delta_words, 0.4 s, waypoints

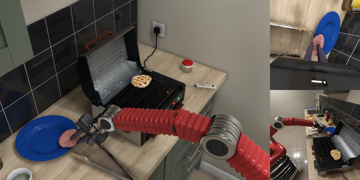R -259 994 889, -61 74 29, -68 -67 30, 19. Camera 1943, 0 63 78, 100 1 0

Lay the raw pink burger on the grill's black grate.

R right 2 up 8 tipaway 0 close 3
